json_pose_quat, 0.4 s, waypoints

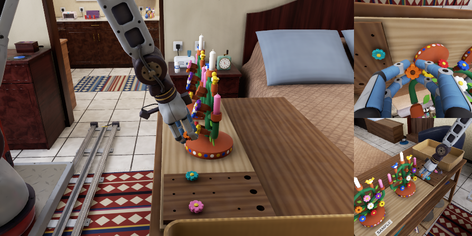R 706 281 125, 39 25 -89, -7 97 24, 10, tips 19 -13 145, 18 13 145, -18 13 145, -18 -14 146. Base. Camera 652 -433 512, 3 90 -42, 100 -4 -1
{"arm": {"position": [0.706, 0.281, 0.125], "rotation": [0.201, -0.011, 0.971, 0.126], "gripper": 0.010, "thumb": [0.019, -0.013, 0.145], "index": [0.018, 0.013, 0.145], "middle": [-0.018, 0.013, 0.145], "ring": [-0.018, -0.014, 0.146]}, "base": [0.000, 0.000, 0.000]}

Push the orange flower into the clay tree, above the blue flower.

{"arm": {"position": [0.686, 0.370, 0.168], "rotation": [0.418, -0.054, 0.902, 0.094], "gripper": 0.000, "thumb": [0.018, -0.008, 0.144], "index": [0.018, 0.004, 0.142], "middle": [-0.018, 0.004, 0.142], "ring": [-0.018, -0.003, 0.141]}}
